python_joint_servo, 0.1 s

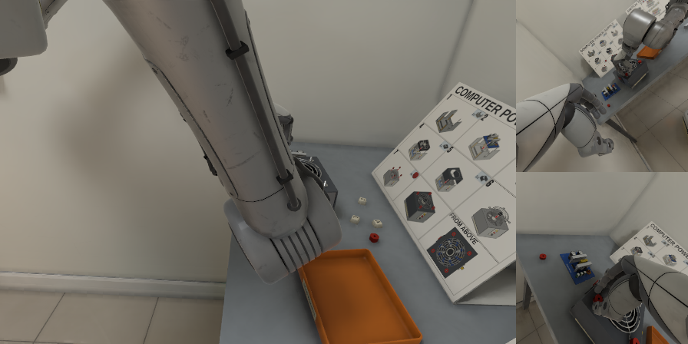R joints 22 15 -57 108 -14 -102 82, 531 -65 110, 4 -2 -100, 91 -41 4, 16, tips 16 34 135, 25 66 135, 7 66 135, -11 44 71. L joints 15 39 -4 133 65 -94 -9, 502 258 270, 0 -1 -100, -56 83 0, 49, tips 13 -18 134, 25 -84 135, 6 -84 135, -11 -84 131. Torso joints 849. Base. Camera -1 -447 438, 69 52 -50, 63 -77 7
right.servo_j([0.382, 0.263, -0.988, 1.878, -0.238, -1.785, 1.439])
right.gripper.move(0.016)
right.move_thumb(0.016, 0.034, 0.135)
right.move_index(0.025, 0.066, 0.135)
right.move_middle(0.007, 0.066, 0.135)
right.move_ring(-0.011, 0.044, 0.071)
left.servo_j([0.255, 0.689, -0.073, 2.325, 1.133, -1.640, -0.162])
left.gripper.move(0.049)
left.move_thumb(0.013, -0.018, 0.134)
left.move_index(0.025, -0.084, 0.135)
left.move_middle(0.006, -0.084, 0.135)
left.move_ring(-0.011, -0.084, 0.131)
torso.move(0.849)
base.move(0.000, 0.000, 0.000)

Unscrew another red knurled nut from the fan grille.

right.servo_j([0.382, 0.276, -0.992, 1.885, -0.229, -1.766, 1.422])
right.gripper.move(0.012)
right.move_thumb(0.016, 0.034, 0.134)
right.move_index(0.026, 0.063, 0.135)
right.move_middle(0.007, 0.062, 0.135)
right.move_ring(-0.011, 0.043, 0.071)
left.servo_j([0.256, 0.689, -0.074, 2.324, 1.133, -1.641, -0.163])
left.move_middle(0.007, -0.084, 0.135)
